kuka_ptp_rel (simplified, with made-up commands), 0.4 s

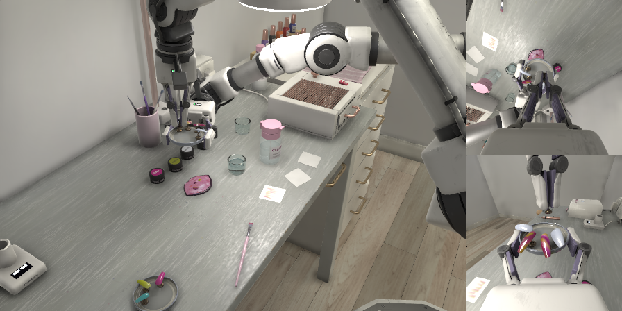R joints 93 -19 35 88 -94 57, 609 162 143, -40 91 0, 91 40 0, 75. L joints 142 -10 85 8 -55 -48, 609 178 203, 2 1 -100, 76 65 2, 4. Torso joints 537. Camera 126 733 610, 45 -69 -56, -84 -54 0

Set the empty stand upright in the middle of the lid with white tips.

R: PTP_REL {A1 0.03, A2 0.03, A3 0.08, A4 0.01, A5 -0.03, A6 -0.06}
R: GRIP(65.7)
L: PTP_REL {A1 -2.85, A2 -0.74, A3 -0.26, A4 1.06, A5 2.51, A6 -1.10}
L: GRIP(0.0)
